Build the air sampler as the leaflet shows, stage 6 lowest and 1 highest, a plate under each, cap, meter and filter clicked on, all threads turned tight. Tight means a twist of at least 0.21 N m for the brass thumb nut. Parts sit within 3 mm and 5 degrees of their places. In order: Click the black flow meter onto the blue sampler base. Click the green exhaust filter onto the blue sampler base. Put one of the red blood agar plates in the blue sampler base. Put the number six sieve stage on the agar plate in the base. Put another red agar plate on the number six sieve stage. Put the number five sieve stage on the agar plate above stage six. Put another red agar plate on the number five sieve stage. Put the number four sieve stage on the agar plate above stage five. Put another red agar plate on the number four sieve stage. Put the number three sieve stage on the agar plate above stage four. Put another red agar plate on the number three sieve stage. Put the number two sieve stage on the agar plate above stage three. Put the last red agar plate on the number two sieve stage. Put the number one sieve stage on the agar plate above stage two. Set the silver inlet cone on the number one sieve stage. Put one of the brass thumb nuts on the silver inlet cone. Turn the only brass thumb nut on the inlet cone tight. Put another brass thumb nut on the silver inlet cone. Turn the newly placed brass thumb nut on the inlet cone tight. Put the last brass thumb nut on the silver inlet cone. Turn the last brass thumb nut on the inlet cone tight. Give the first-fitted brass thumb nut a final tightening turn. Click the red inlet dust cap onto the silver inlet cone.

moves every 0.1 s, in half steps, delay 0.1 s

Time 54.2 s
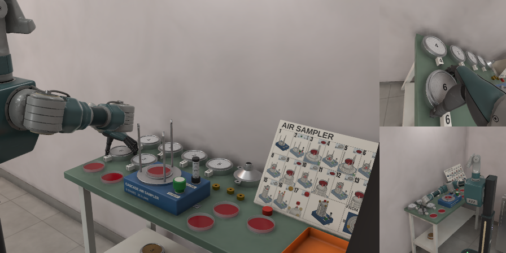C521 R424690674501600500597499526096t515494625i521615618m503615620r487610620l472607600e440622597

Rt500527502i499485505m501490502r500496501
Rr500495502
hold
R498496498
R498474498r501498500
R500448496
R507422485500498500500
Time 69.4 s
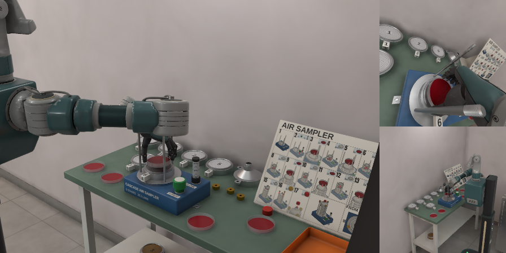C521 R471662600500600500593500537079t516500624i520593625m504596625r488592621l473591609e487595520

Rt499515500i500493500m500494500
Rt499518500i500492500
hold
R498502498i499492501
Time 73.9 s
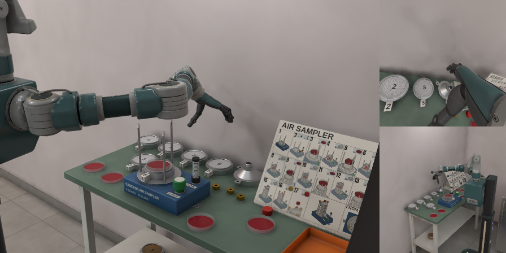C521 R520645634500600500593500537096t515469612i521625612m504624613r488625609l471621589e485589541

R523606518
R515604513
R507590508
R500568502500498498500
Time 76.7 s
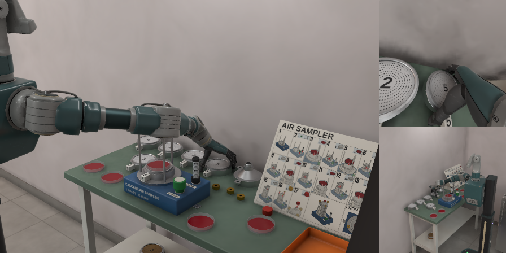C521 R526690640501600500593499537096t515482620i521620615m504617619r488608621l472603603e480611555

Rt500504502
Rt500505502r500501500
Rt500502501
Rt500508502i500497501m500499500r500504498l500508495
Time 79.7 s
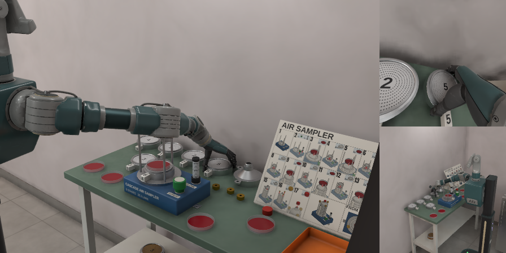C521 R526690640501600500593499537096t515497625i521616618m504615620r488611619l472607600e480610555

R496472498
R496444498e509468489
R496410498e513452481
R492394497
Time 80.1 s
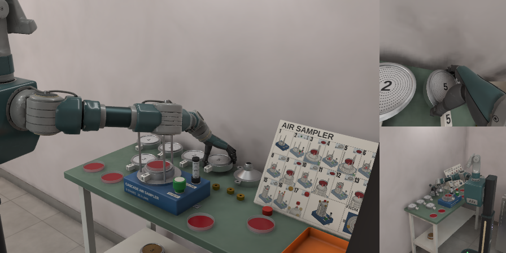C521 R526685639501600500593499537096t515496625i521615618m504615620r488611619l472607600e481607554

R489384493
R483386489500498500500
R479388485
R473392482
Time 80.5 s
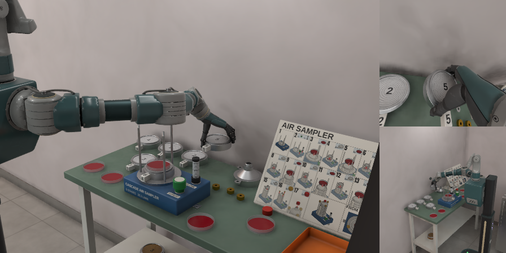C521 R524663638501600500593499537096t515496625i521615618m504615620r488611619l472607600e484597548

R464394476
R458398471
R449406463
R439414456500498500500
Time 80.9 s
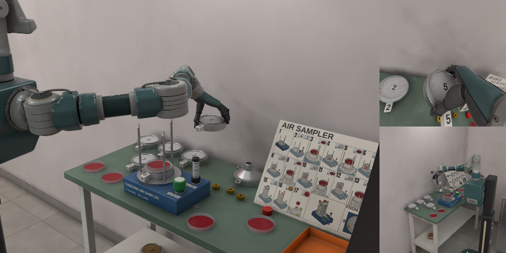C521 R517639633501600501593498537096t515496625i521615618m504615620r488611619l472607600e485588540

R428426449
R422440443
R416454440e499482454
R411468438e499486452
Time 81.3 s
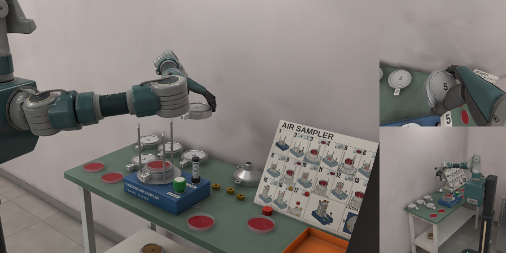C521 R502624622502600501592498538096t515496625i521615618m504615620r488611619l472607600e486582530

R409482436e499496454
R407492434e497498460
R407502434498498502500i499486505r500496502
R409508436
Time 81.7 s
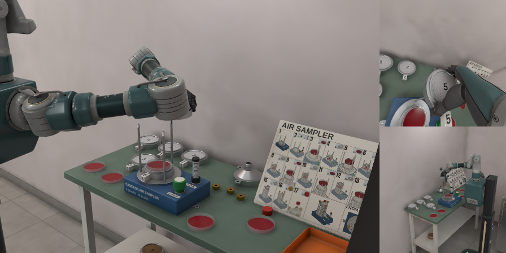C521 R484621608502600501592498538096t515496625i521615618m504615620r488611619l472607600e486580520

R424508447
R441506460r500494502
R466502478
hold
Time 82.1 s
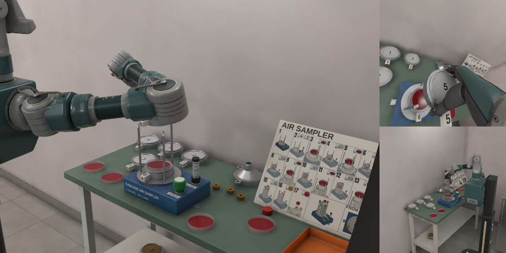C521 R470622598502600501592498539096t516496625i521616618m504615620r487610619l472607600e485581515

R496500500
hold
hold
hold
R500522502496500500500
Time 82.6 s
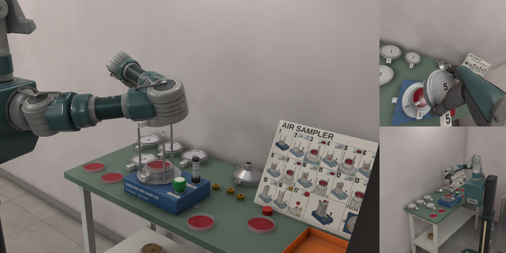C521 R469622598501600500592499539096t516496625i521616618m504615620r487610619l472607600e485581515

R504548504494500500500
R502574502
R500588500
R498596498t498528502r501494502e502528498
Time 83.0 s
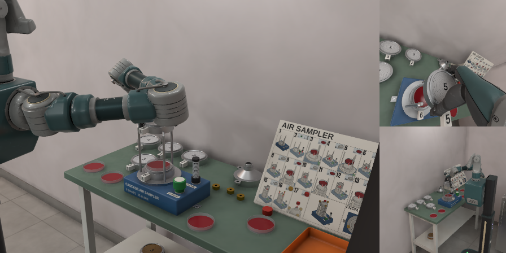C521 R470632598501600497592500539096t516496625i521616618m504615620r487610619l472607600e486584516

R496598500
R496594500
R496588500
R498570498
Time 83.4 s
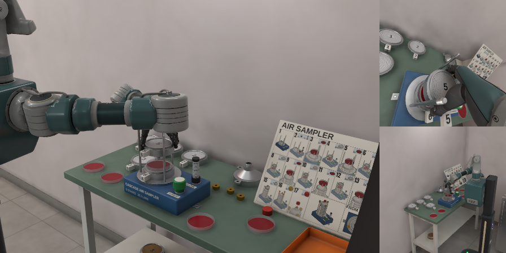C521 R470650598500600497592501539096t515496625i521616618m504615620r488610620l472607600e486591517

R498550498
R496524500
R496506500
hold
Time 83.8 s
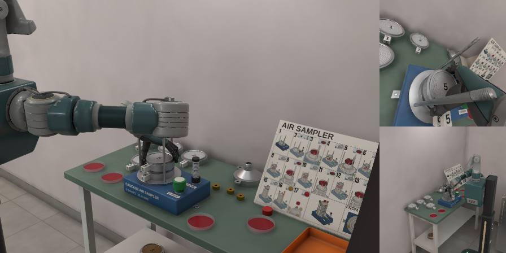C521 R470664598500600498592501539096t515496625i521616618m504615620r488610620l472607600e487595519

hold
R496502498
R496508498
R496512498
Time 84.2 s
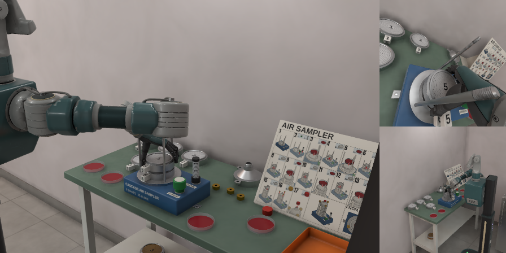C521 R470665598501600498592500539096t515496625i521616618m504615620r488610620l472607600e487595519

R496512498t499522502i499489504m500493501r501495502
R496508500500502498500t500507502i500496502m500498501r500498501
Rt500499500i500501500m500501500r500501500
Rt500499499i500501499m500501499r500501499l500502499
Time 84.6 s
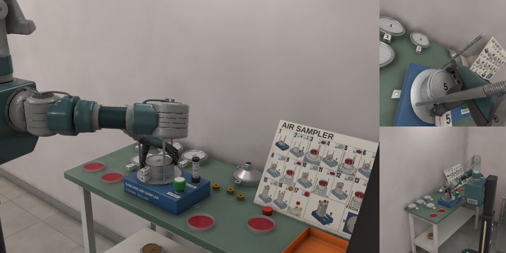C521 R470666598502600498592499539096t515494625i521617617m504616620r487611620l472607600e487596520

R498502498t500499499i500501498m500501498r500502498l500503498
Ri500502498m500502498r500502498l500503498
Rt500494496i500506495m500505496r500507495l500506495
Rt500483492i500510493m500508494r500511492l500507494
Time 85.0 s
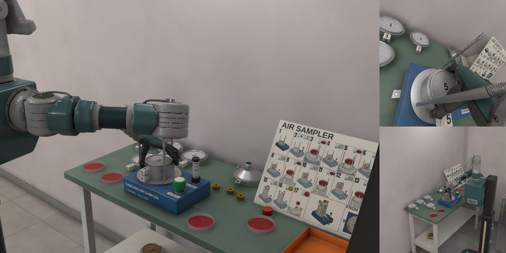C521 R470667598501600498592500538096t515492624i521619615m504618618r487613618l472610598e487596520

Rt501480491i500507495m500505496r500509494
Rt500485493i500502499r500506496l500505496
Rt499492495i500498502l499504496
Rt499496497i500496503l499504496
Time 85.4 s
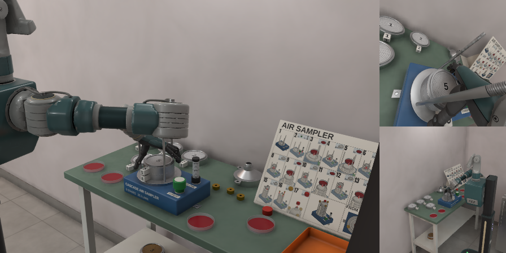C521 R470667598501600498592500538096t516474615i521627610m503624613r487623611l472616593e487596520

hold
hold
R498470500
R498438500
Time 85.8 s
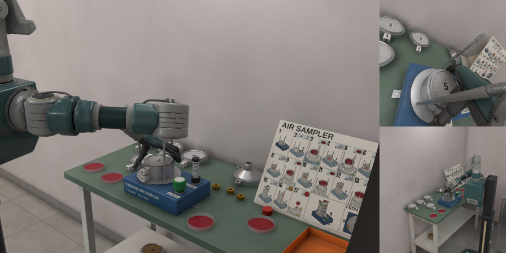C521 R470666598501600497592500538096t515470613i521623613m503624613r487624610l471620590e487596520

R496408498
R496394498e497458482
R496388500
R498388498t500503502i500498502m501497502r500497502l501498502
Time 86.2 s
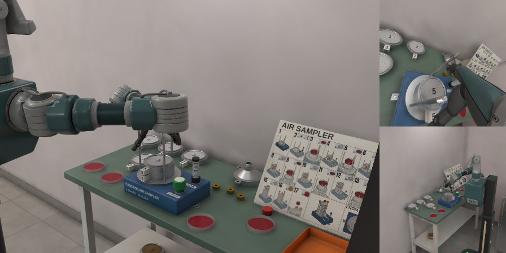C521 R470647598501600498592499538096t515470613i521623613m503624613r487624610l471620590e486590517

R502388496498510502500t500507505i500492506m501492506r500492506l501493506
R509390491500520502500t501512507i500488508m500488508r500488508l501490509
R531404478500526500500i500487508m500488508r500488508l500490508
R553426462500528500500i500489506m500488506r500489506l500490507
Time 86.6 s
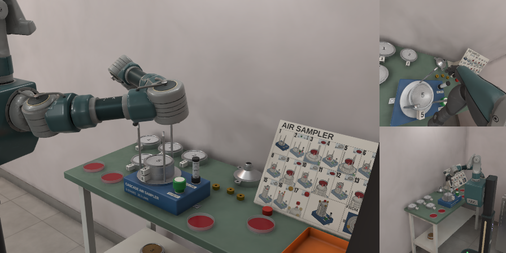C521 R472624597500600498595500530096t515478618i521614619m504615620r487615617l472612597e485582517

R574462447500530500500t500503502i500496503m500496503r500495503l500496503e492502442
R584494440500530500500t500504502i500496502m500496502r500496502l500496503
R588520440500532500500t500506503m500498501
R586534442500532498500t500503500i500494502m500495501
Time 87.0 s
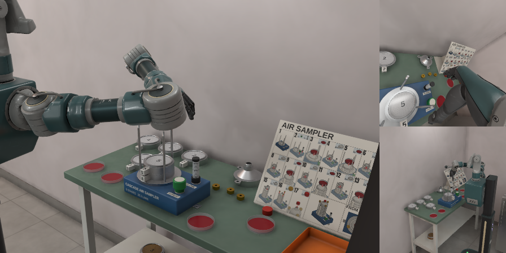C521 R488618586499600498600501508096t515485621i521606624m504607625r487607621l472605602e484582507

R582544444500530498500t500499499i500499500m500499500
R578548444500530498500t500502501i500501500m500499500
R578554444500532498500t500513504i500496501m500497500
R576556447502532498500t500499500i500501500m500501500
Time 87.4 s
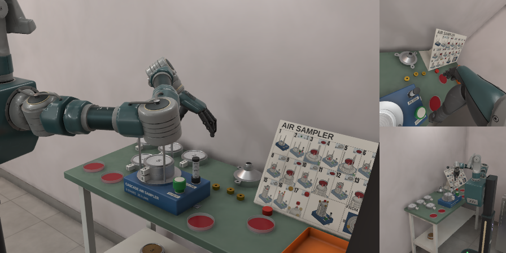C521 R506627574499600498599501486096t515487622i521605624m504605625r487606622l472603603e481588496

R575560449502530500500t500499500i501500500m500501500
R575560449500530500500i500503499
R573562449500530498500
R571564451502532498500
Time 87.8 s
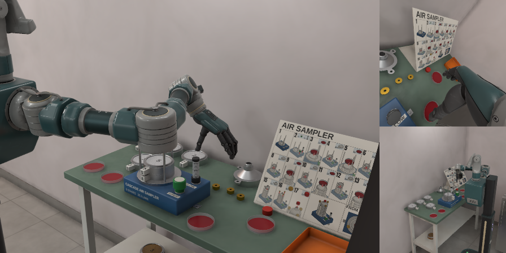C521 R522640563498600499593501464096t515488623i521604625m504605625r487606622l472603603e479592491

R571566451502532498500
R569568451500530498500
R569570453500530498500
R567570453500530498500
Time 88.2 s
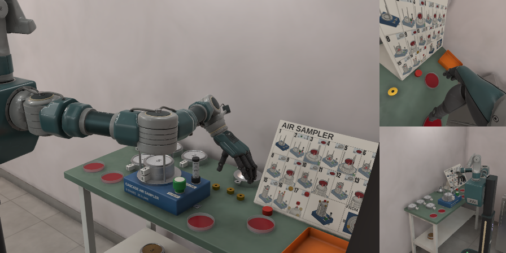C521 R538655552499600499583501444096t515488623i521605624m504605625r487606622l472603603e480593492

R565570455502530498500
R561570456502530498500e517504543
R551560462500526498500
R538544473500518498500
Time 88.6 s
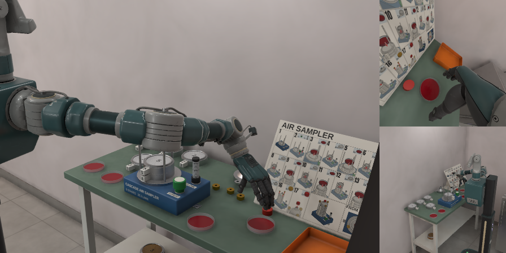C521 R552670543499600500568501427096t515488623i521605624m504605625r487606622l472603603e482595499

R519524487500510498500
R504506496
hold
hold
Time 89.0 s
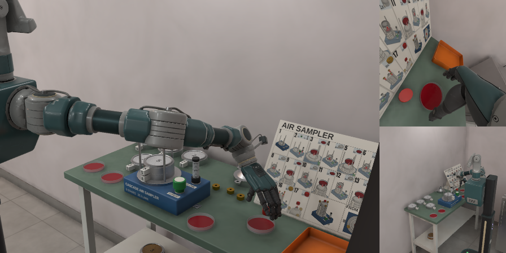C521 R556675540500600500564500423096t515488623i521605624m504605625r487606622l472603603e484596504

R500518504
R501540508
R501552508
R498550504
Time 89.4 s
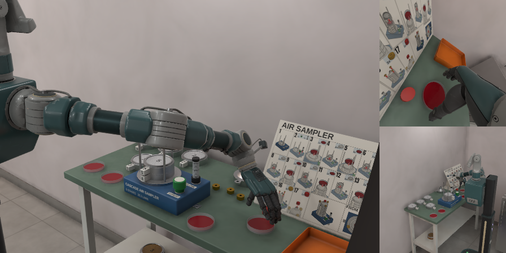C521 R556681541500600500564500423096t515488623i521605624m504605625r487606622l472603603e484598506

R496542500
R496530498500500500500t500502500m500497500r500498500l500498501
R498514500t500507501i500494501m500491500r500492500l501494503
R498502500500502500500t500509501i500491501m500488500r500489500l501492504
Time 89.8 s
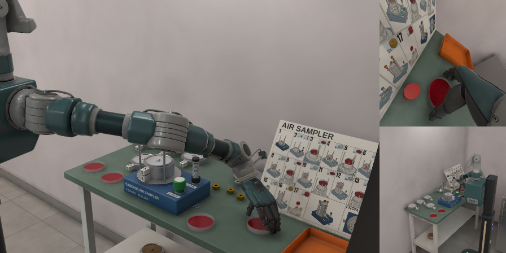C521 R556689541500600500564500423096t515490623i521605624m504603625r487605622l472602604e485601510

R498496500500500500500t500508501m500495500r500490500l500496502
Rt500507500i500495500m500496500r500496500
Rt499503500i500499500m500499500r500496500l500496502
R496498498t500508501i500497501m500495500r500496500
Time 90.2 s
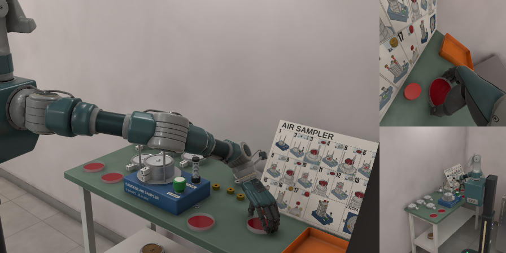C521 R557689542500600500564500423083t516498624i521596625m504596625r487594622l472596607e485601511

Rt500515502i500494501m500493500
Rt500518501i500492501m500492500
Rt500518501i500492501m500491500r500497500l500498501
hold
R498494500
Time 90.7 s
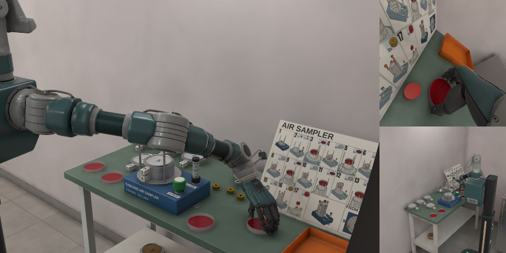C521 R557689541500600500564500423079t516500625i521594626m504595625r487592622l472592608e485601511

R496472500500498500500
R492446503500494500500
R481422509500484500500
R467410518500476500500
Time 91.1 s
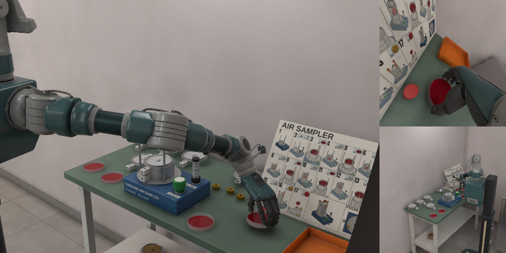C521 R556682542500600500566500425079t516500625i521593626m504595625r487592622l472591609e485599508

R454408529500472500500
R444414536500470500500t498517501
R437420541500470500500
R433424543500472500500
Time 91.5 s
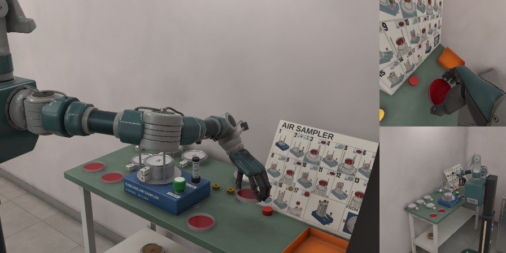C521 R546664548500600500580500440079t516500625i521593626m504595625r487592622l472591609e481594497

R431428545500472500500
R429430547500470500500
R427434547500470500500
R425436549500470502500
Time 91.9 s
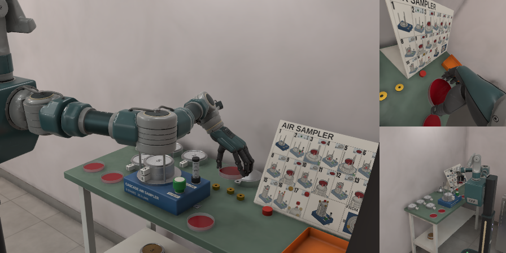C521 R534650557501600500590499456079t515500625i521593626m504595625r487592622l472591609e479593491

R423440549500472502500
R423442551500472500500
R421444552500470500500
R419444552500470502500
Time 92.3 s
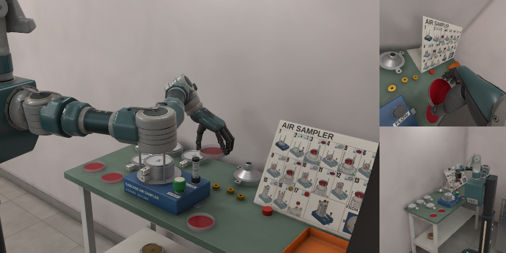C521 R517636569501600500598499478079t515500625i521593626m504595625r487592622l472591609e479592491

R419446552500472502500
R418450554500470500500
R418454556500470500500e509468537
R416456556500472500500
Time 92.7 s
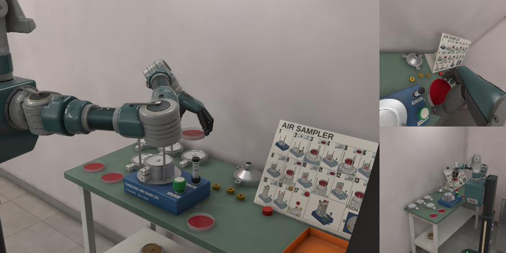C521 R500626580500600500600500500079t515500625i521593626m504595625r487592622l472591609e482589497

R414458556500472500500
R412466556500470502500
R412478558500470502500
R416492556500472500500
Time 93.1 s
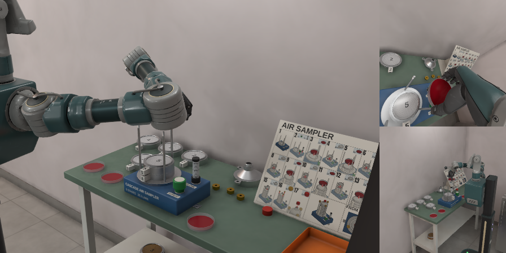C521 R485619591500600500598500518079t515500625i521593626m504595625r487592622l472591609e484582507

R435516541500476500500
R460530525500482500500
R481524509
R492508503
